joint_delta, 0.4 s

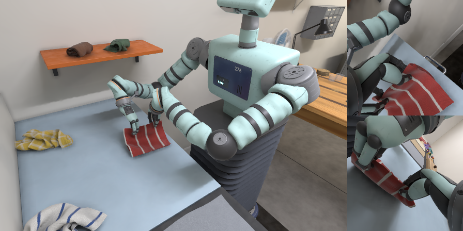R joints 32 32 -8 103 113 -119 -11, 450 -177 873, 0 4 -100, 4 100 4, 0, tips 14 36 102, 17 49 105, 4 47 104. L joints 69 9 -64 93 85 -78 18, 349 -173 874, 0 4 -100, 4 100 4, 1, tips 13 -34 103, 18 -48 105, 4 -47 104. Torso joints 235. Base. Camera 731 502 1414, -49 -69 -53, -82 57 3

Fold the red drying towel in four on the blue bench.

R467514534467510504427500t500509497i500492497m500498499 L507433487407474527470499t501489496i499510496m500504498 B500500500
